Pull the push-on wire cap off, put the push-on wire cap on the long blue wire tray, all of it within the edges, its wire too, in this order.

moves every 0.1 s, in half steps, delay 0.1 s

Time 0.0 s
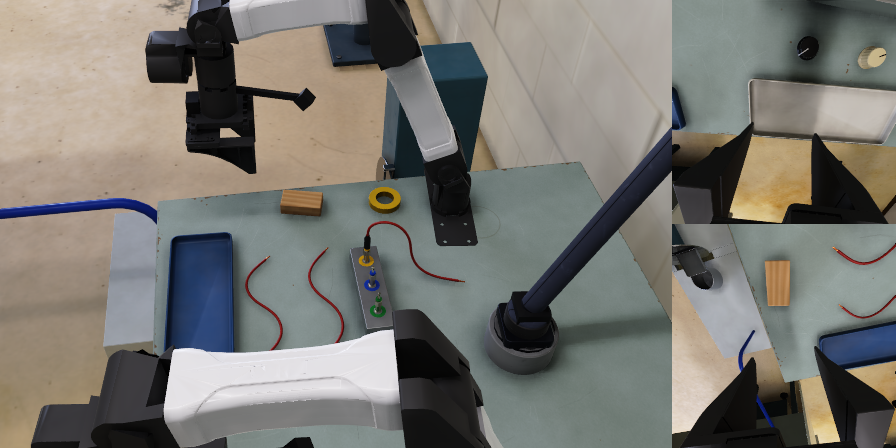C547 R465698475500600500506500400075 L469698326500600500503500400075

hold
R506500496
R516498488500502498491
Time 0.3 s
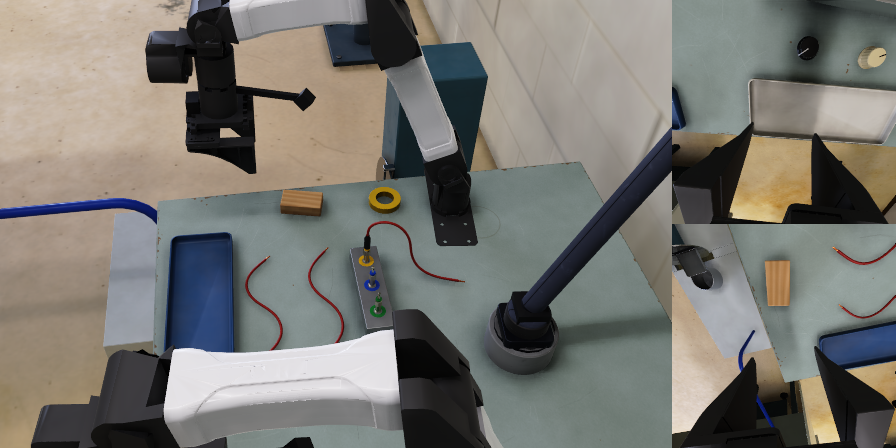C547 R465698475500600500503500400075 L469698326500600500503500400075

R532496477498504496500
R549496459496506494492
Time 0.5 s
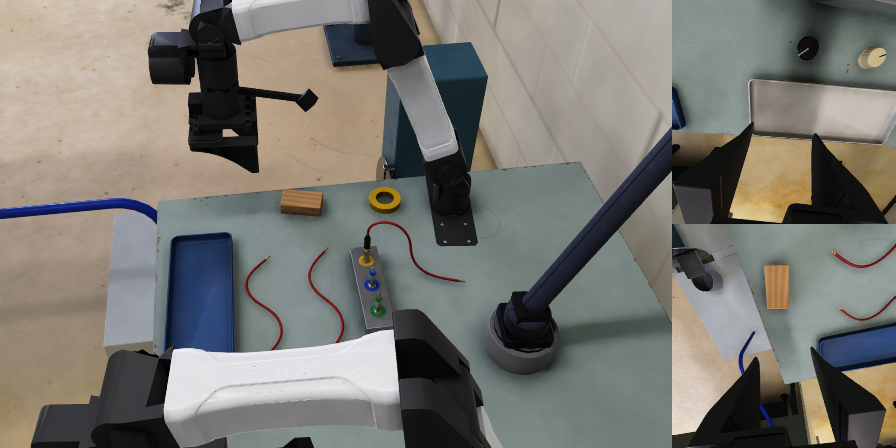C547 R466698473501600500502500400066 L469698326500600500503500400075

R567496443494508492500
R581494430494510490492
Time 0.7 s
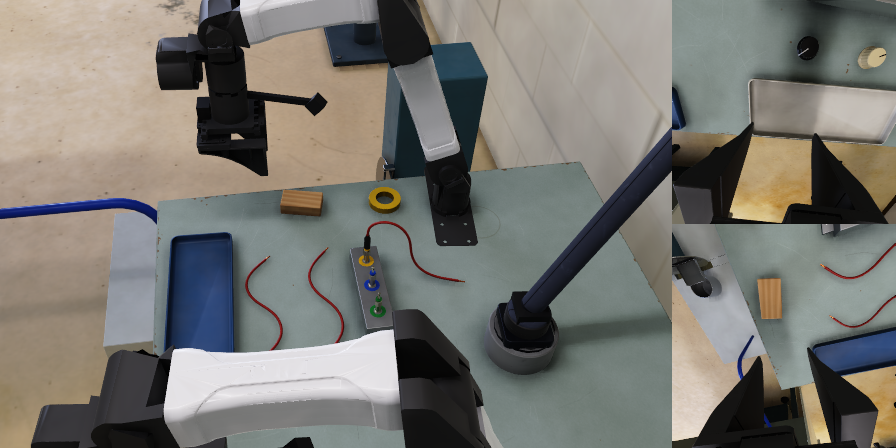C547 R471697469503600498500498400058 L469698326500600500503500400075

R590492422494510490500
R594490420494510490496
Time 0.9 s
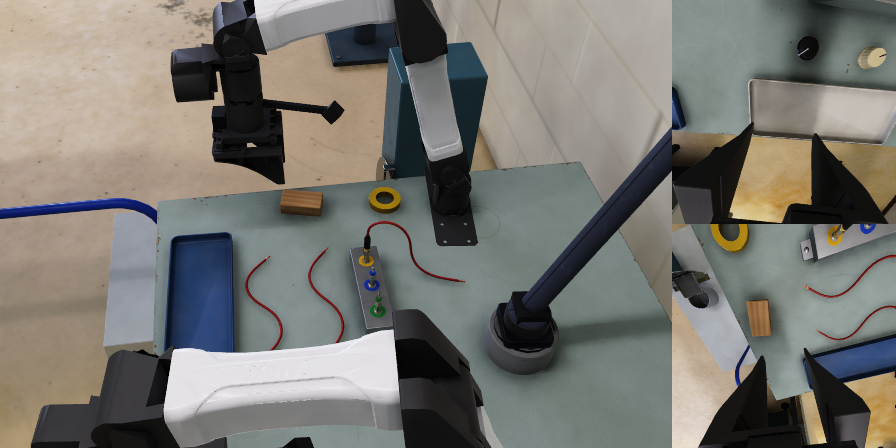C547 R479697463506600496497496400050 L469698326500600500503500400075

R594494422496510486500
R596502426496510484500
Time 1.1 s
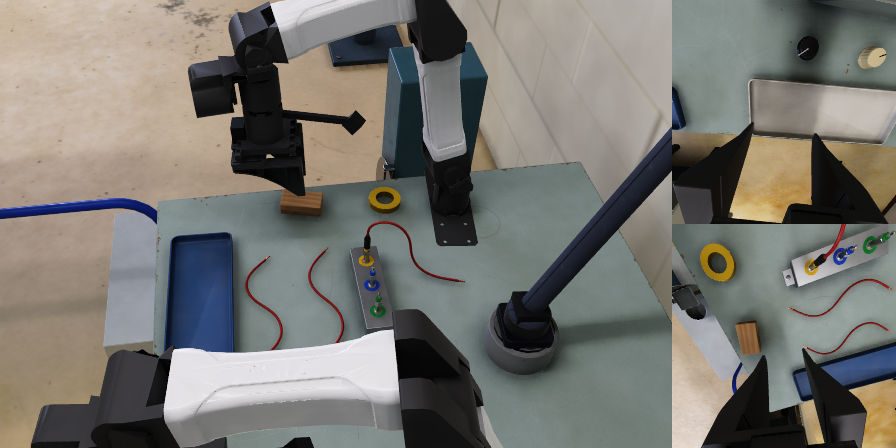C547 R488696455509599494493495400046 L469698326500600500503500400075

R589510434498510482500
R581512440500508482500
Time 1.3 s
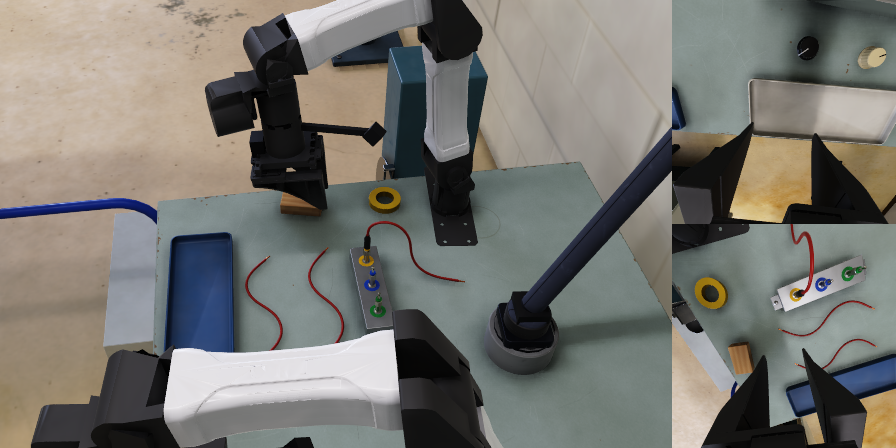C547 R496696448514599493490494401046 L469698326500600500503500400075

R563512451500506484500
R545508463500504488500
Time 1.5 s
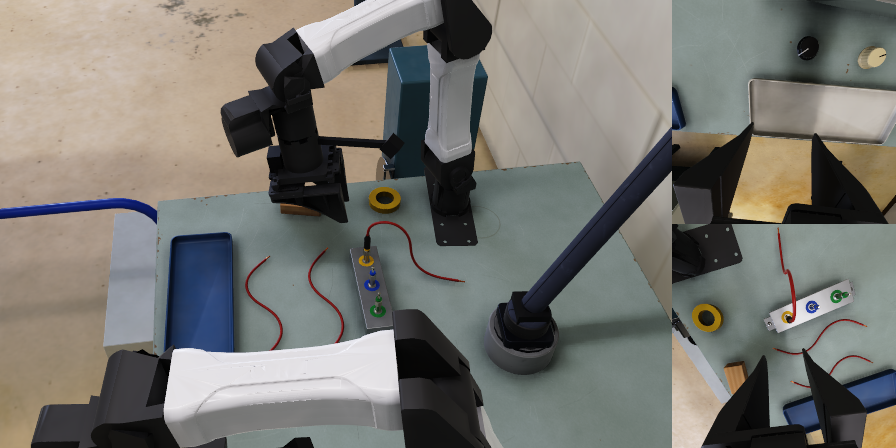C547 R504698443520598493487495401046 L469698326500600500503500400075

R524506479
hold
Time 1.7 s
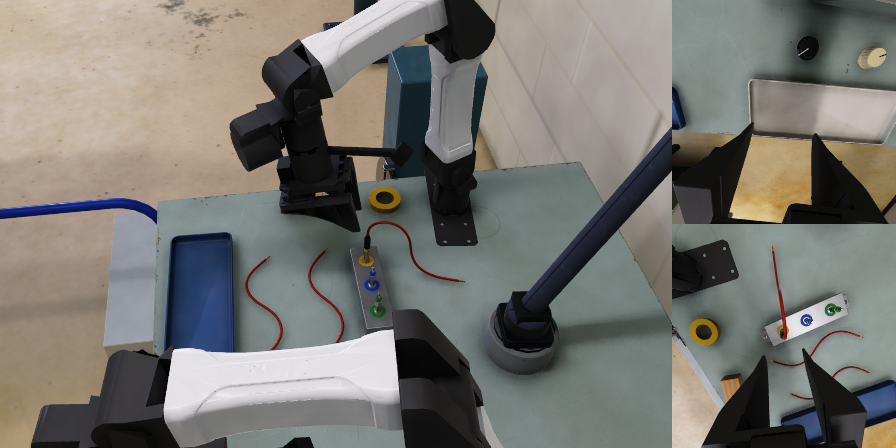C547 R507698440523597492486496401046 L469698326500600500503500400075

hold
hold
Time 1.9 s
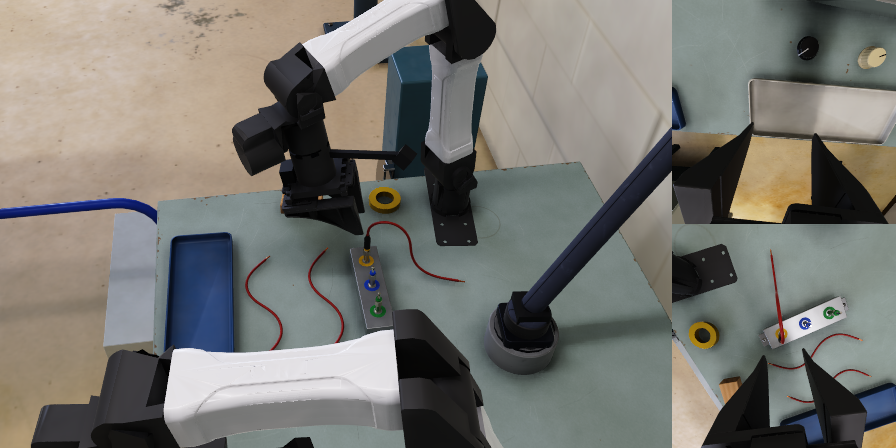C547 R508699439524597492486496401046 L469698326500600500503500400075

R502504498500502496497
R506510496502504490492
R510520494502506480500
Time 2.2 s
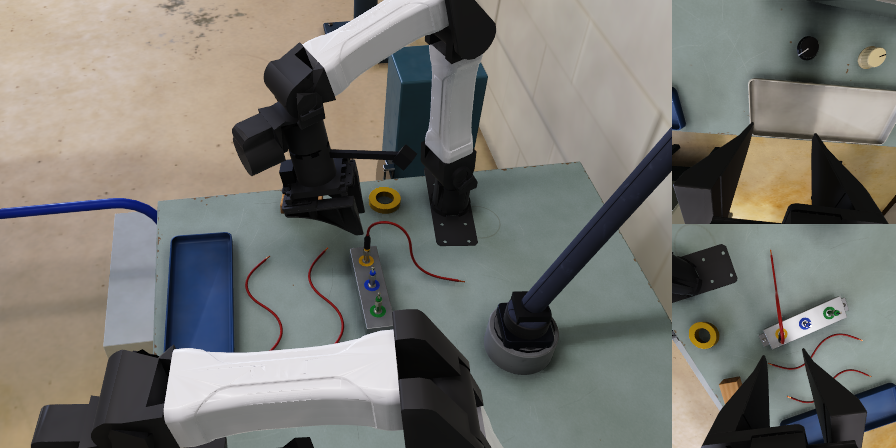C547 R508699439524597492486496401043 L469698326500600500503500400075

R514526492505510472494
R516530492505510470500
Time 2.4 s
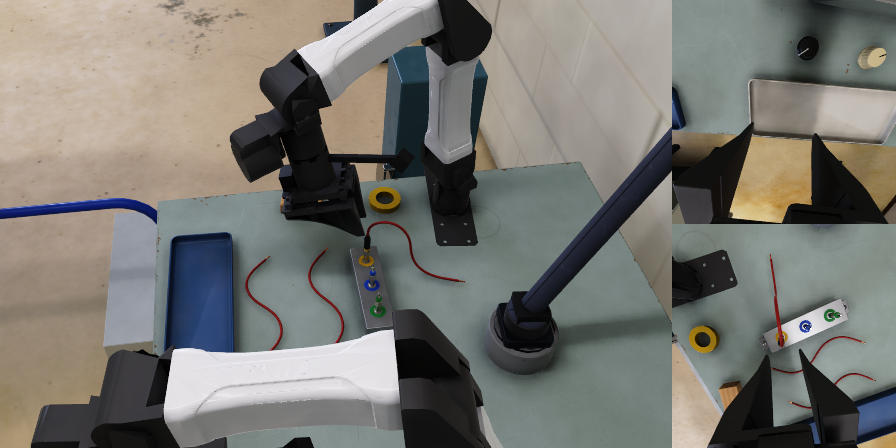C547 R509700439529595493484498401038 L469698326500600500503500400075

R518532494505508474493
R516534496502504482500
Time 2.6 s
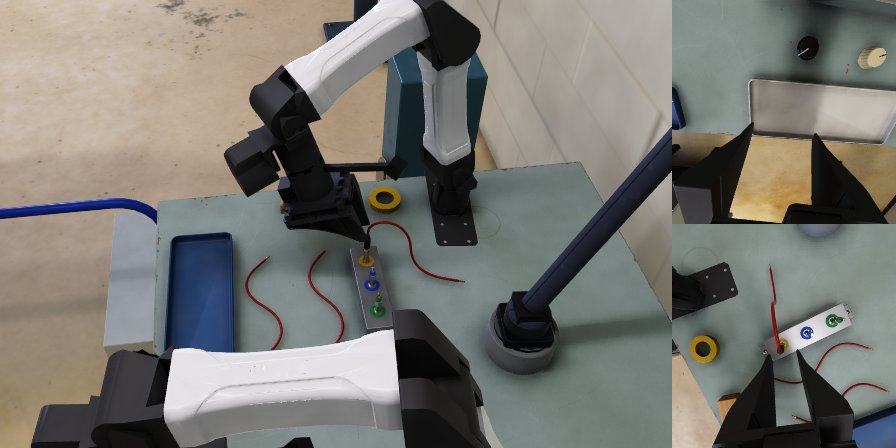C547 R510703438538592493481501402032 L469698326500600500503500400075

R512532496500502490497
R506526498
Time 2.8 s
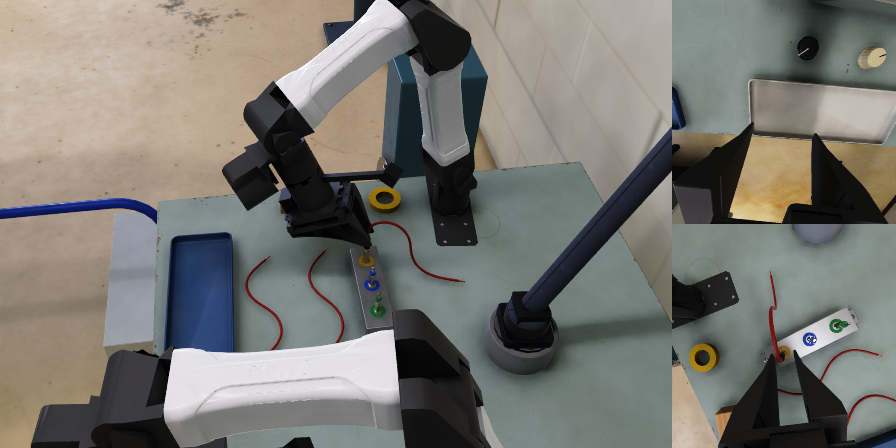C547 R512706438544589494480503402025 L469698326500600500503500400075

R504520500500502500500
hold
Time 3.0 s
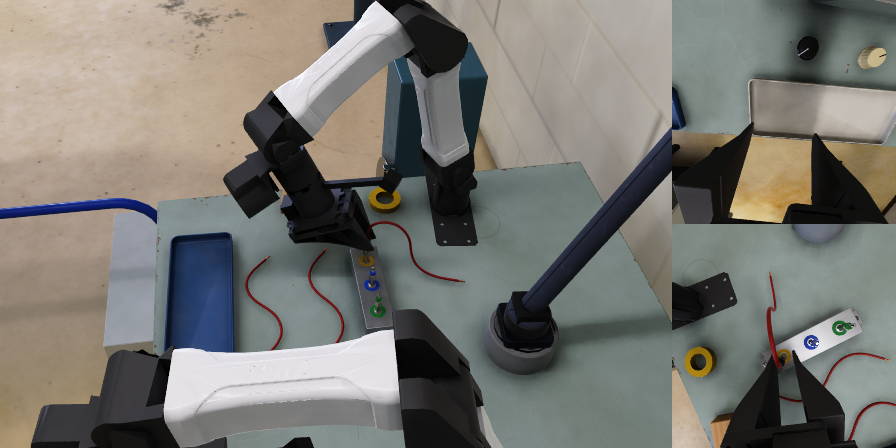C547 R513709438546589494479504402022 L469698326500600500503500400075

hold
hold
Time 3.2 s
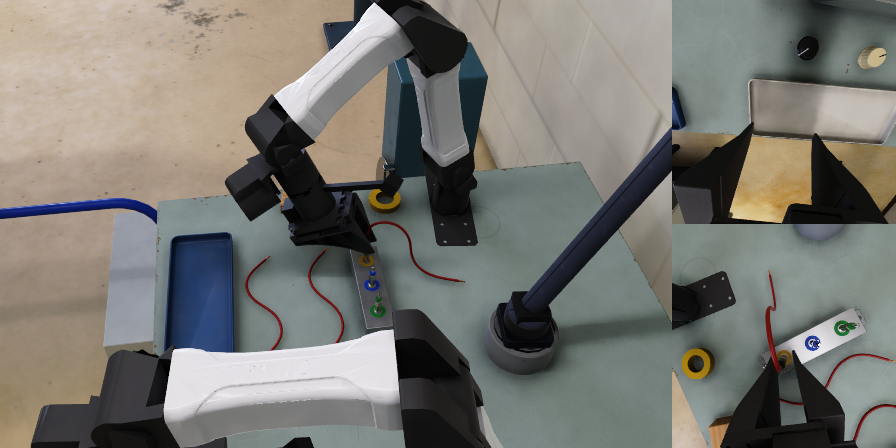C547 R513710438545589494479504402022 L469698326500600500503500400075

R500500500500500500484
hold
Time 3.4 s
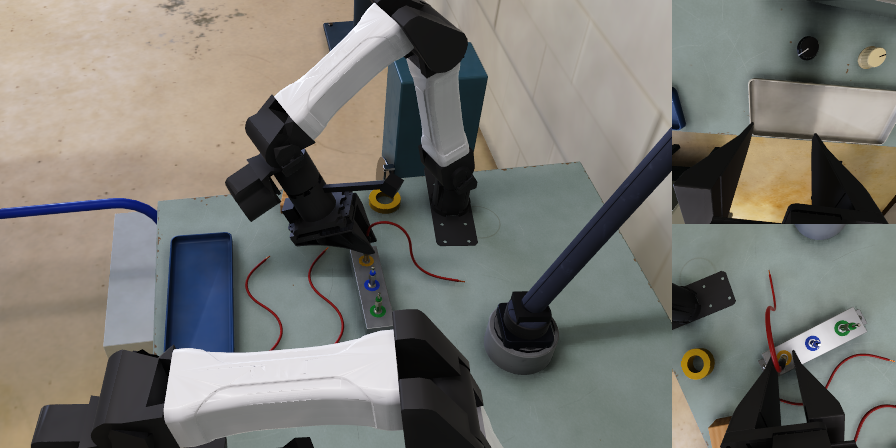C547 R513710438545589494479504402022 L469698326500600500503500400075

hold
hold
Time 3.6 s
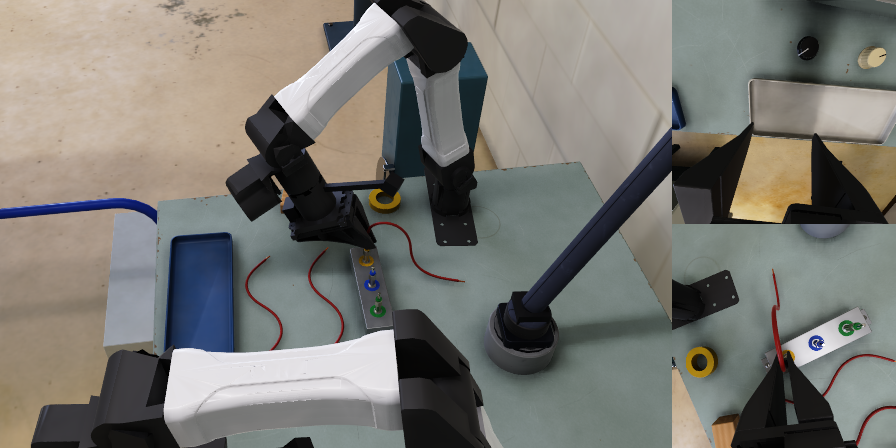C547 R513710439546589495480505402009 L469698326500600500503500400075

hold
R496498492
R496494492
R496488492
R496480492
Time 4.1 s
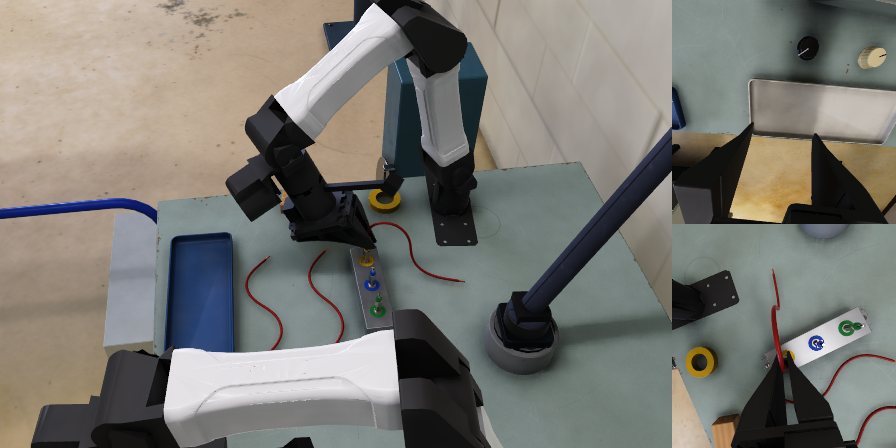C547 R513710439546589496480505402009 L469698326500600500503500400075

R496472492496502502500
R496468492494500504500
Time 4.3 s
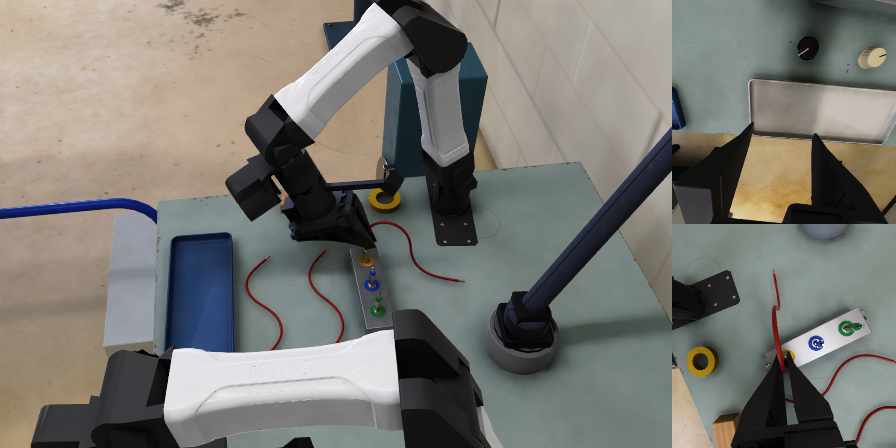C547 R513709439545589496480506402010 L469698326500600500503500400075

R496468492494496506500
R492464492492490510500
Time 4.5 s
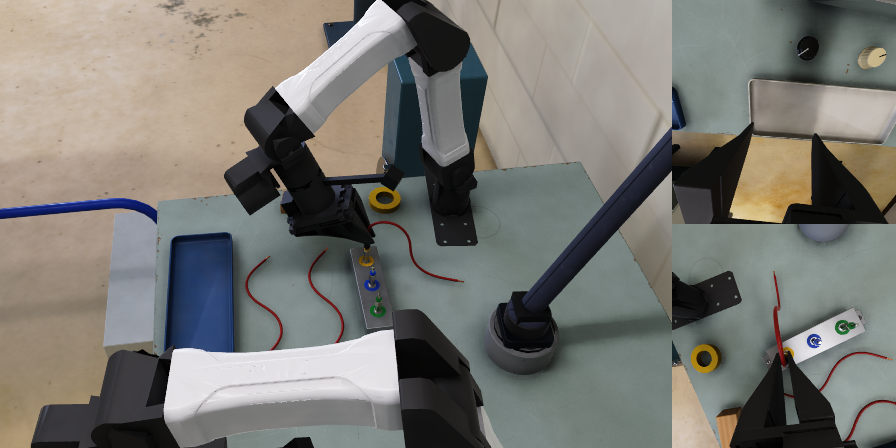C547 R512706439544590496481505402011 L469698326500600500503500400075

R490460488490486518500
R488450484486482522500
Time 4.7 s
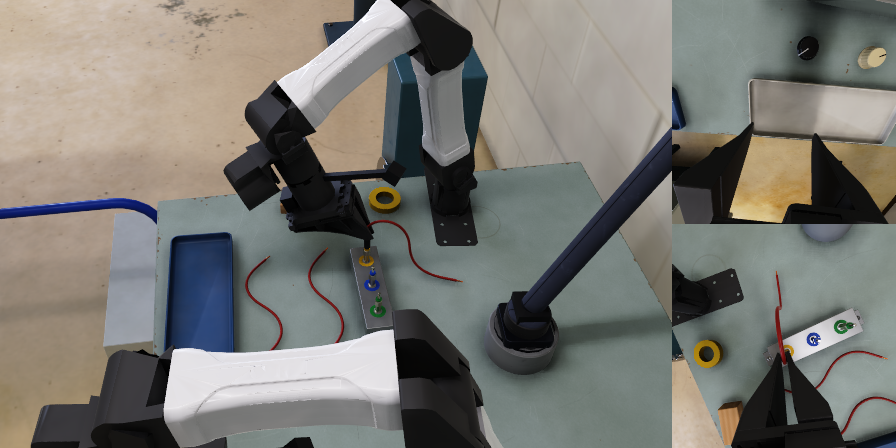C547 R512705439542591498485504401009 L469698326500600500503500400075

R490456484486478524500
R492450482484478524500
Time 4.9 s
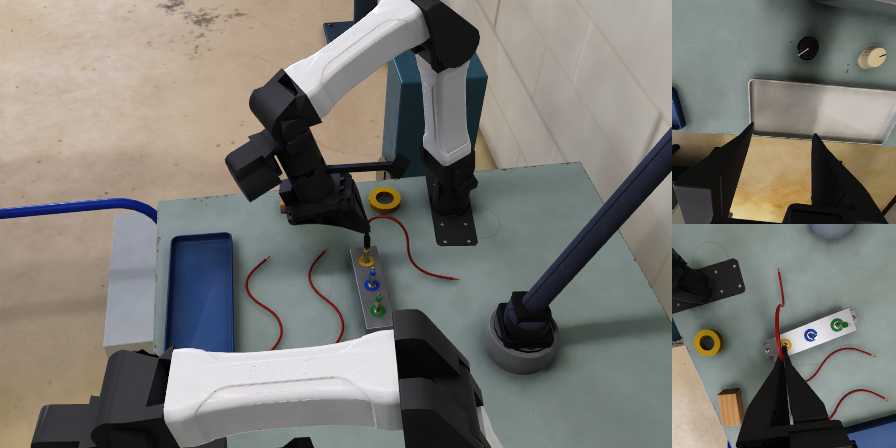C547 R510701439534594499491502400003 L469698326500600500503500400075

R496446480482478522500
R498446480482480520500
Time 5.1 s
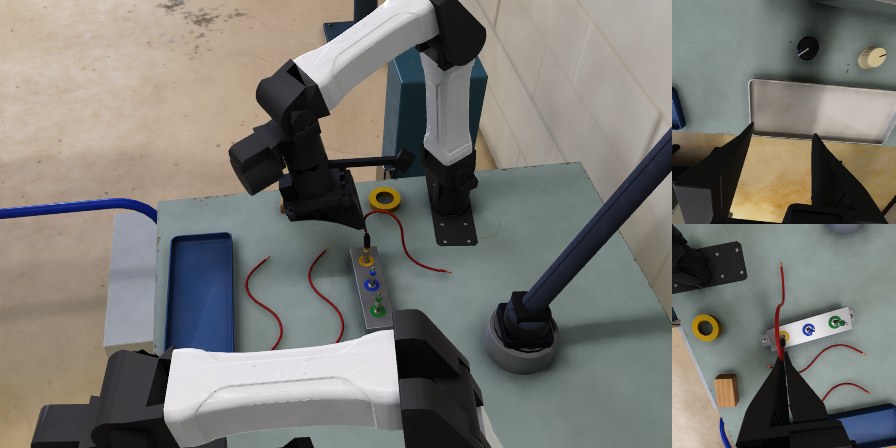C547 R508699439526597500501499400003 L469698326500600500503500400075

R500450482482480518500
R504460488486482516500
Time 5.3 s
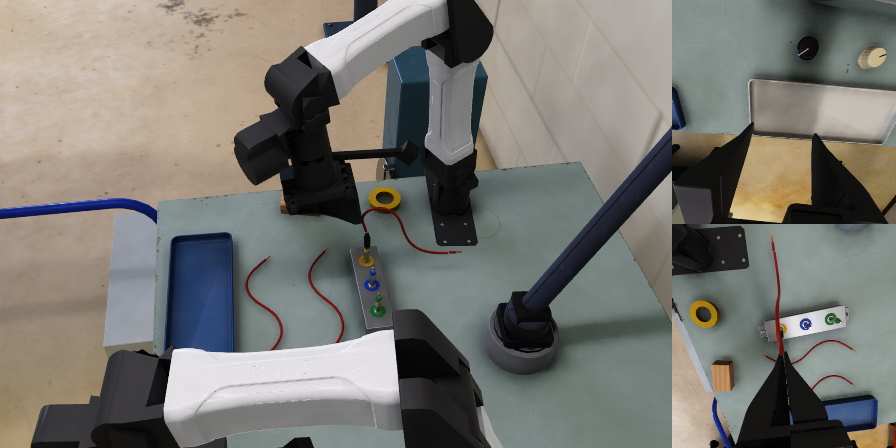C547 R507695438518598497509496400002 L469698326500600500503500400075

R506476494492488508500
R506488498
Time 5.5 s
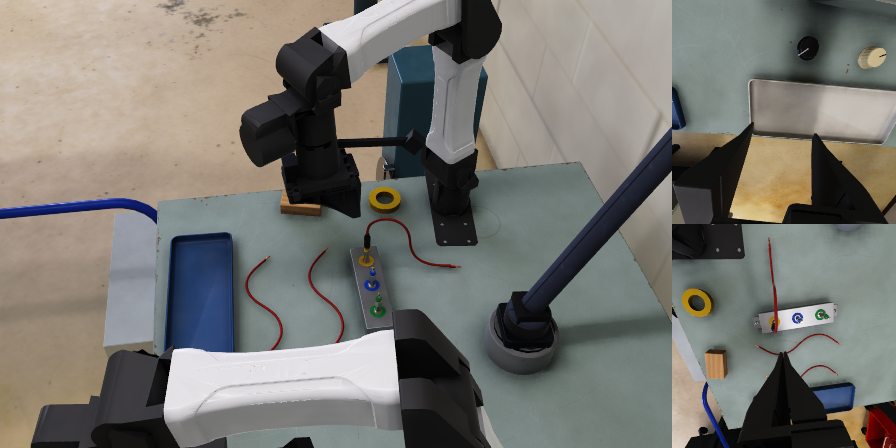C547 R506691436511599493515491402002 L469698326500600500503500400075

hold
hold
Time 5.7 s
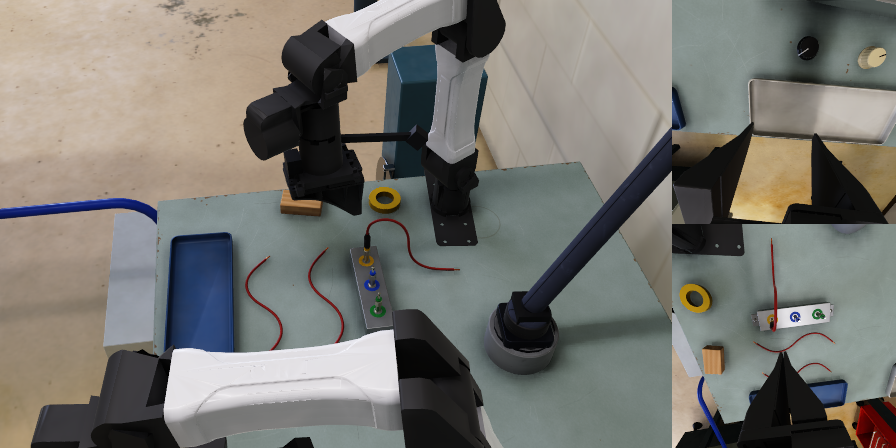C547 R506690436510599492517490402002 L469698326500600500503500400075

R500504502500504498540
R500510502502510496540
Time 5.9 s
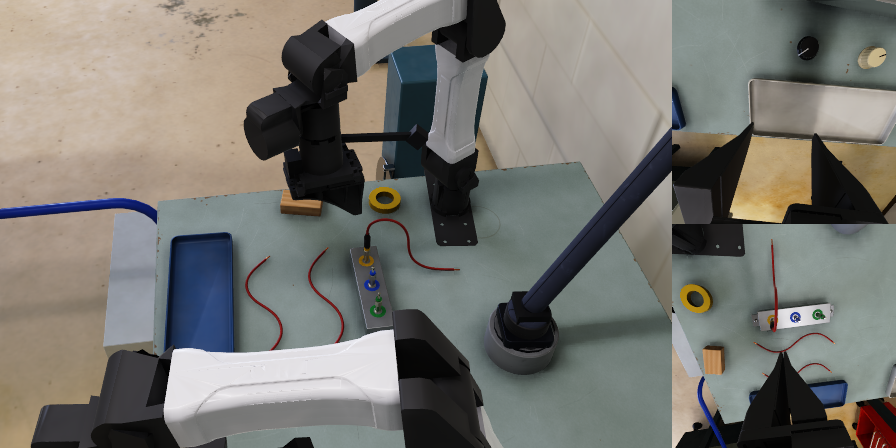C547 R507690436510599492517490402002 L469698326500600500503500400075

R506518504504518490529
R510526506506526484500
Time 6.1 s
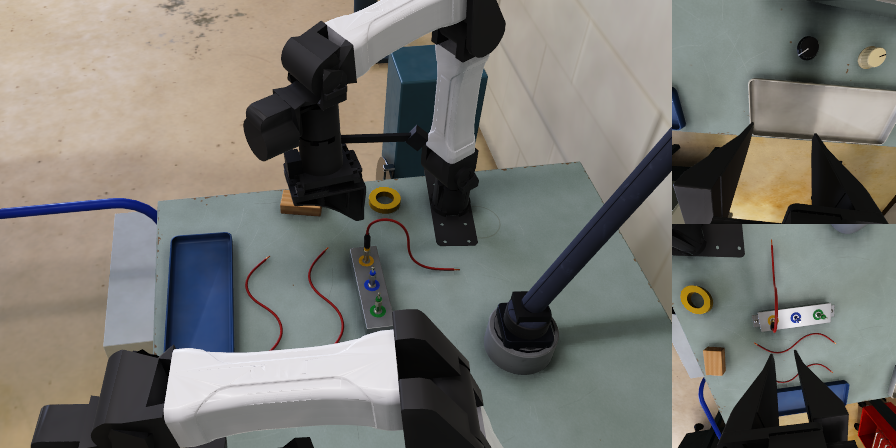C547 R506690436510599492515491401037 L469698326500600500503500400075

R512534508508530480500
R512538508508530478495
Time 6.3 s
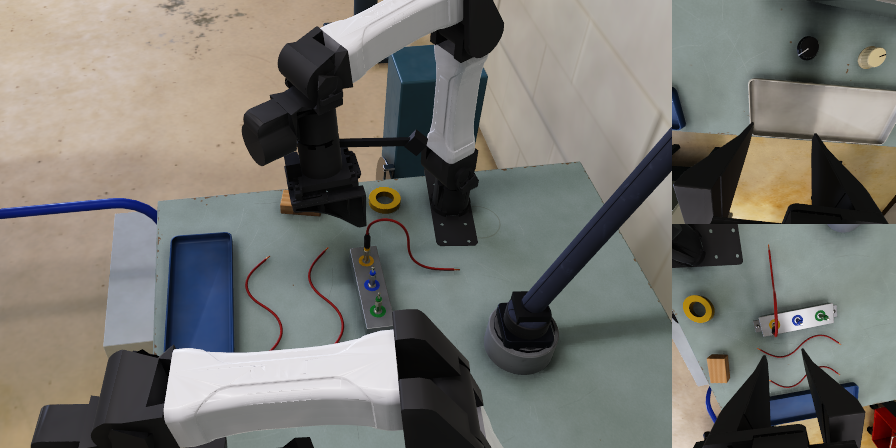C547 R507693437514599493507492401044 L469698326500600500503500400075

R512540506509524474500
R514542504509516472492
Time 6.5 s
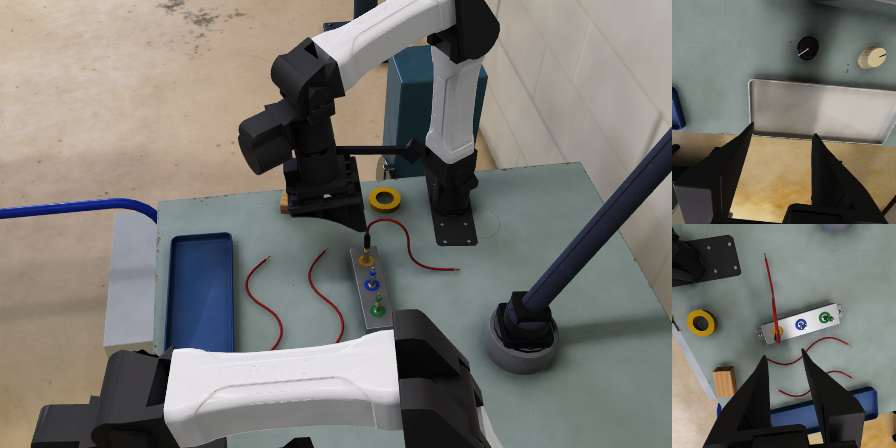C547 R508696438521598495496495400040 L469698326500600500503500400075

R514544500507508470500
R512542498507502474492
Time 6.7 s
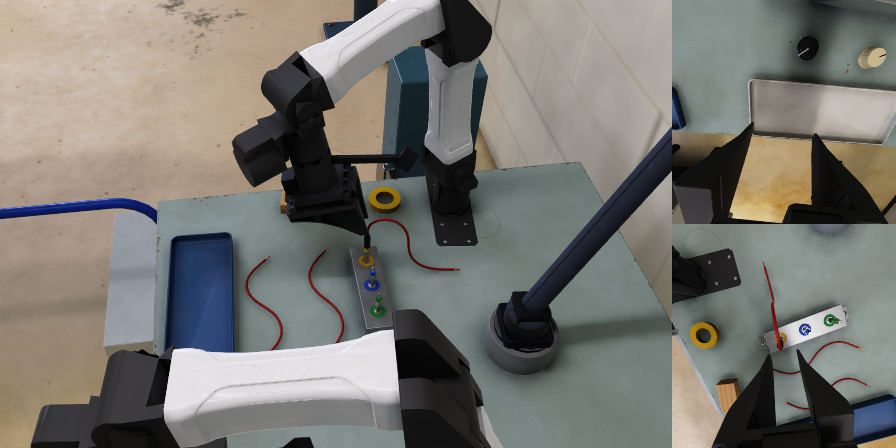C547 R510700438529596496490499400032 L469698326500600500503500400075

R510540496504500482500
R508536498502500490500
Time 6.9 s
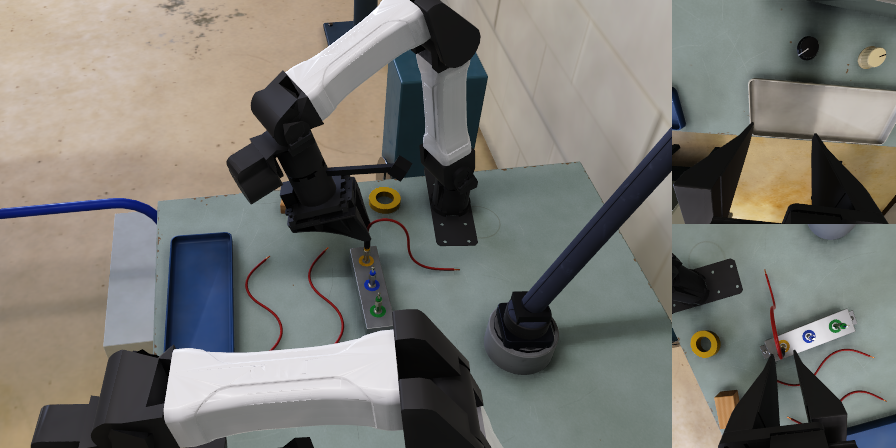C547 R511704438538593498489502401024 L469698326500600500503500400075

R506528500
R504520500 L500500500
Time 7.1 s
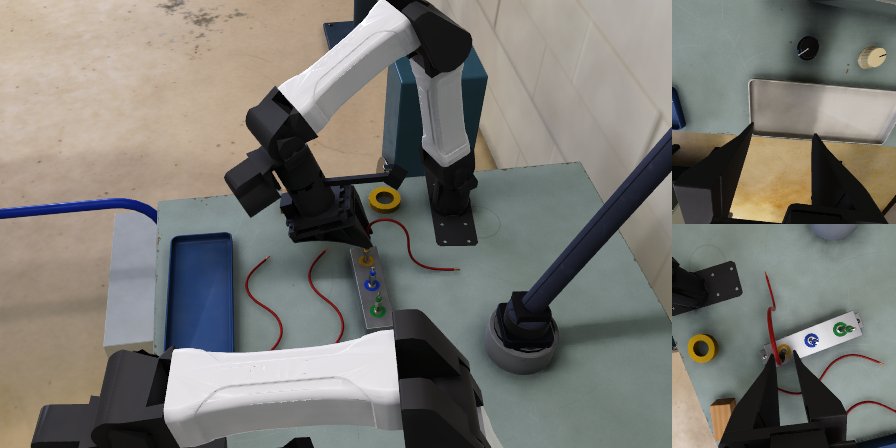C547 R512707438541591499489504401024 L469698326500600500503500400075

R502512500
R500506500498500500497
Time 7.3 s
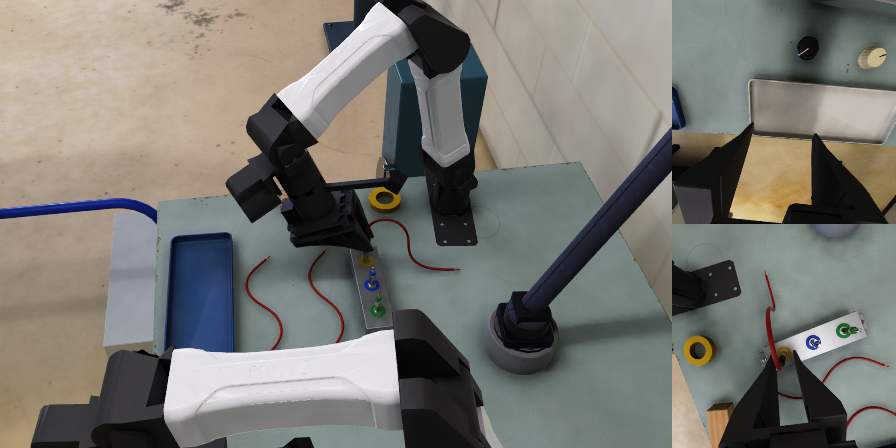C547 R512709438542591499489504401024 L469698326500600500503500400075

hold
R500500500500500500485
